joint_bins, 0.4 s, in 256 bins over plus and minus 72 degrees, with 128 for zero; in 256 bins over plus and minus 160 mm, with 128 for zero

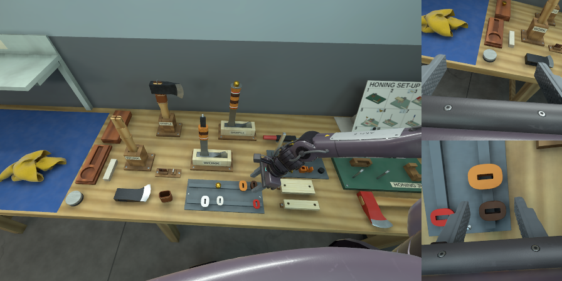R joints 78 63 -124 96 -28 6 -134, 419 -263 52, 11 39 -91, 96 -28 0, 54. L joints 35 127 -114 110 52 34 -88, 265 541 305, 88 -24 -42, -22 -97 10, 110. Torso joints 816. Base. Head -13 52. Camera 126 -16 760, 60 -14 -79, -22 -97 0

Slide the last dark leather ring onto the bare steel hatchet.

123 124 128 122 132 129 128 126 128 128 128 128 128 128 128 255 128 128 128 128 128 128
